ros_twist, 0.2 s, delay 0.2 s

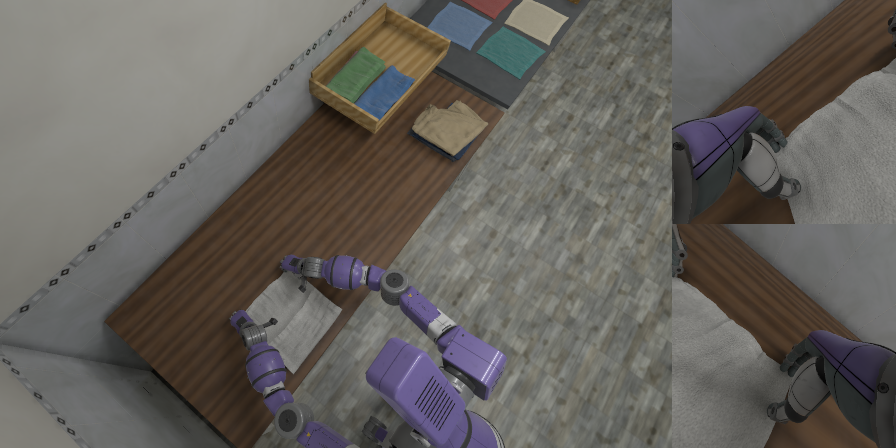R 721 -145 22, -1 0 -100, 99 11 -1, 50, tips 15 14 124, 21 79 125, 4 79 126, -13 80 121. L 725 112 22, -2 0 -100, -99 10 2, 50, tips 15 -15 124, 21 -80 126, 4 -80 125, -12 -80 122. Base. Camera 312 146 1583, 24 -33 -91, -79 -61 2

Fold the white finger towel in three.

right_twist: {linear: {x: 0.000, y: -0.002, z: -0.003}, angular: {x: 0.00, y: 0.00, z: 0.00}}
right_gripper: {position: 0.050}
right_thumb: {thumb_x: 0.000, thumb_y: 0.000, thumb_z: 0.000}
right_index: {index_x: 0.000, index_y: 0.000, index_z: 0.000}
right_middle: {middle_x: 0.000, middle_y: 0.000, middle_z: 0.000}
right_ring: {ring_x: 0.000, ring_y: 0.000, ring_z: 0.000}
left_twist: {linear: {x: 0.000, y: 0.002, z: -0.001}, angular: {x: 0.00, y: 0.00, z: 0.00}}
left_gripper: {position: 0.050}
left_thumb: {thumb_x: 0.000, thumb_y: 0.000, thumb_z: 0.000}
left_index: {index_x: 0.000, index_y: 0.000, index_z: 0.000}
left_middle: {middle_x: 0.000, middle_y: 0.000, middle_z: 0.000}
left_ring: {ring_x: 0.000, ring_y: 0.000, ring_z: 0.000}
cmd_vel: {linear: {x: 0.000, y: 0.000}, angular: {z: 0.00}}
